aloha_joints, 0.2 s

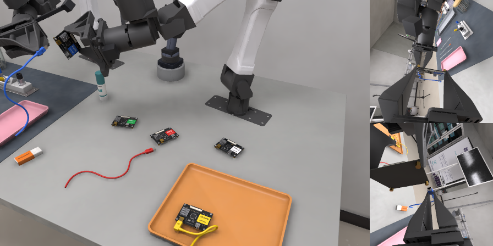R joints 19 -2 125 -19 59 100, 438 -39 244, 62 75 -21, 35 -3 94, 10. L joints 33 -13 131 -13 68 100, 352 -13 247, 55 -80 -25, -35 5 -93, 64. Camera 781 602 531, -65 -45 -61, -57 82 0
[0.575, -0.222, 2.293, -0.231, 1.188, 1.738, 0.85, 0.329, -0.035, 2.188, -0.338, 1.032, 1.739, 0.13]

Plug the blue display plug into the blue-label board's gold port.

[0.575, -0.222, 2.293, -0.231, 1.188, 1.738, 0.72, 0.332, -0.039, 2.193, -0.341, 1.036, 1.740, 0.00]
